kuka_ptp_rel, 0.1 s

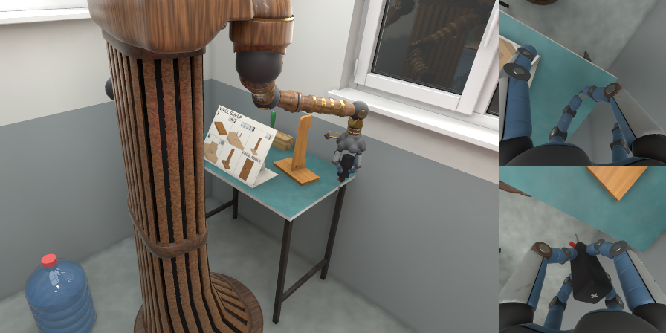R joints -57 60 92 78 -60 -82 -18, 716 -63 152, 0 0 -100, 99 -10 0, 34, tips 0 -28 176, 30 -8 178, 13 26 176, -22 9 175. L joints -51 -52 73 99 49 -82 -23, 262 716 86, 0 1 -100, -100 4 0, 9, tips 0 14 178, 116 0 177, 1 -15 177, -123 0 175. Torso joints 541. Base. Camera -438 -1005 964, 48 72 -50, 85 -53 5

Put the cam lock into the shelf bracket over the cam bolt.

R: PTP_REL {A1 0.02, A2 0.00, A3 -0.01, A4 -0.06, A5 -0.02, A6 0.01, A7 0.04}
R: GRIP(19.6)
L: PTP_REL {A1 0.70, A2 0.81, A3 2.23, A4 1.76, A5 -0.15, A6 -3.01, A7 7.20}
L: GRIP(0.0)
